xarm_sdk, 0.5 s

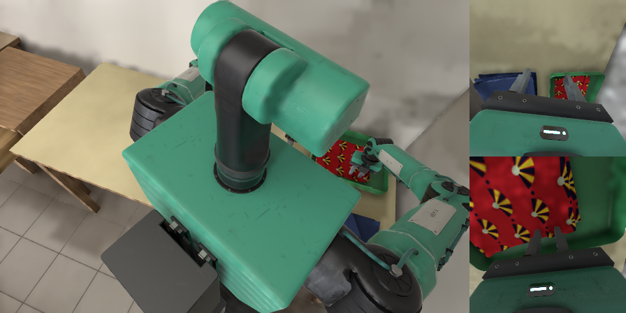R 695 -169 33, 1 1 -100, 24 -97 -1, 28. L 504 91 230, 9 2 -100, 98 20 9, 70. Base. Camera -104 -116 1006, 43 34 -84, 67 -75 4
right.set_servo_cartesian([695.4, -169.1, 32.8, -179.6, -0.7, 13.7])
right.set_gripper_position(218)
left.set_servo_cartesian([503.9, 90.5, 229.9, 174.8, -0.2, 101.7])
left.set_gripper_position(544)
base.move(0.0, 0.0, 0.0)

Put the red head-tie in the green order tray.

right.set_servo_cartesian([695.1, -170.2, 22.7, -179.9, 0.0, 13.7])
left.set_servo_cartesian([503.8, 90.4, 230.0, 174.8, -0.2, 101.7])
base.move(0.1, -0.2, 0.0)
